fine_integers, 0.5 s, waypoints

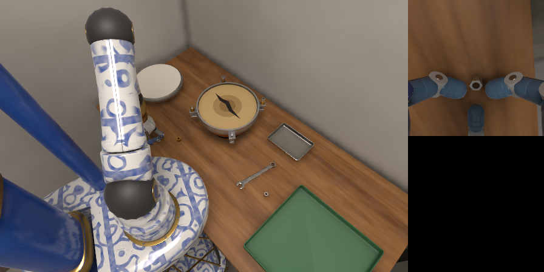R 100 365 784, -1 0 -100, -92 40 1, 23, tips 0 -19 133, 17 10 133, -17 10 132. Base. Camera 172 -254 1642, 14 54 -83, 93 -35 -7
10029,36503,78441,17159,-26197,-27,2268,0,-1938,13274,1659,963,13262,-1679,982,13246,0,0,0

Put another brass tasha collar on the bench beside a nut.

13909,36776,88223,12548,-28704,5,2389,0,-1914,13283,1647,954,13282,-1648,957,13239,1,-4,0
